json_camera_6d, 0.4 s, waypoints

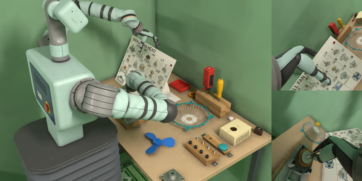R -48 51 1599, 1 84 54, -38 -50 78, 0, tips 14 30 104, 14 48 105, 5 38 53. L 68 -223 1637, 5 84 54, -92 25 -30, 81, tips 13 10 103, 18 -89 104, 3 -90 105. Base. Camera 1006, -5 -84 -54
{"right": {"position": [-0.048, 0.051, 1.599], "rotation": [-0.925, 0.218, -0.313, -0.381, -0.499, 0.779], "gripper": 0.000, "thumb": [0.014, 0.030, 0.104], "index": [0.014, 0.048, 0.105], "middle": [0.005, 0.038, 0.053]}, "left": {"position": [0.068, -0.223, 1.637], "rotation": [0.388, 0.477, -0.789, -0.920, 0.250, -0.302], "gripper": 0.081, "thumb": [0.013, 0.010, 0.103], "index": [0.018, -0.089, 0.104], "middle": [0.003, -0.090, 0.105]}, "base": [0.000, 0.000, 0.000]}

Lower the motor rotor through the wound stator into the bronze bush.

{"right": {"position": [-0.048, 0.057, 1.603], "rotation": [-0.924, 0.218, -0.313, -0.381, -0.499, 0.778], "gripper": 0.000, "thumb": [0.015, 0.041, 0.100], "index": [0.015, 0.037, 0.101], "middle": [0.005, 0.038, 0.053]}, "left": {"position": [0.068, -0.223, 1.636], "rotation": [0.388, 0.477, -0.788, -0.920, 0.250, -0.302], "gripper": 0.081, "thumb": [0.013, 0.010, 0.103], "index": [0.018, -0.089, 0.104], "middle": [0.003, -0.090, 0.105]}, "base": [0.000, 0.000, 0.000]}
